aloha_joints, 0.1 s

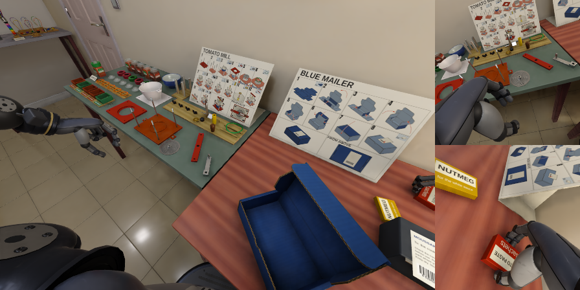R joints 79 67 -96 43 138 -63 -95, 557 -595 16, 14 -10 -98, 61 79 0, 50, tips 15 13 125, 24 79 125, 7 79 125, -10 40 61, -21 39 56. L joints 39 120 -58 115 142 -37 -27, 362 453 143, -5 -31 -95, -99 16 0, 35, tips 15 -22 124, 23 -71 125, 6 -72 125, -10 -40 66, -21 -39 59. Torso joints 611. Base. Camera 127 22 522, 66 19 -73, 28 -96 0
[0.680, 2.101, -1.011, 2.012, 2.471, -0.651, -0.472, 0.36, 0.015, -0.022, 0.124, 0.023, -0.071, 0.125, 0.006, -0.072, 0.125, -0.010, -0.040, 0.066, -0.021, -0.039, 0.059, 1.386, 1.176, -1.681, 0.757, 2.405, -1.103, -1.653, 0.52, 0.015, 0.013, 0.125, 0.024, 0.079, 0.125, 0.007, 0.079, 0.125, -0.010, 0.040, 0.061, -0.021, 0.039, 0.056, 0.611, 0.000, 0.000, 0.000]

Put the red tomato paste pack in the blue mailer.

[0.681, 2.101, -1.012, 2.012, 2.471, -0.651, -0.473, 0.36, 0.015, -0.021, 0.124, 0.023, -0.071, 0.125, 0.006, -0.071, 0.125, -0.010, -0.040, 0.066, -0.020, -0.038, 0.059, 1.403, 1.185, -1.681, 0.773, 2.390, -1.108, -1.636, 0.37, 0.016, 0.019, 0.124, 0.024, 0.076, 0.125, 0.006, 0.075, 0.124, -0.010, 0.040, 0.060, -0.021, 0.039, 0.055, 0.611, 0.000, 0.000, 0.000]
